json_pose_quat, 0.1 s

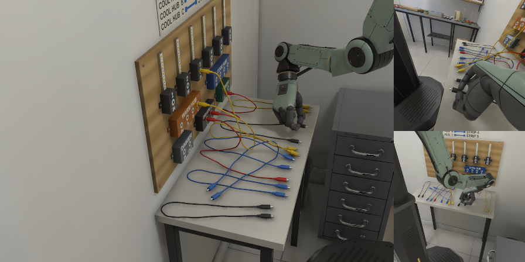R 380 -24 25, -38 -9 -92, -16 99 -3, 0, tips 23 44 128, 25 69 130, 8 54 75, -13 52 67. Base. Camera -223 1052 780, 61 -59 -53, -72 -69 -6
{"arm": {"position": [0.380, -0.024, 0.025], "rotation": [0.195, 0.073, -0.978, 0.032], "gripper": 0.000, "thumb": [0.023, 0.044, 0.128], "index": [0.025, 0.069, 0.130], "middle": [0.008, 0.054, 0.075], "ring": [-0.013, 0.052, 0.067]}, "base": [0.000, 0.000, 0.000]}

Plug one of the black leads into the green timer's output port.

{"arm": {"position": [0.380, -0.024, 0.026], "thumb": [0.023, 0.052, 0.124], "index": [0.026, 0.061, 0.127], "middle": [0.008, 0.054, 0.076], "ring": [-0.013, 0.052, 0.068]}}
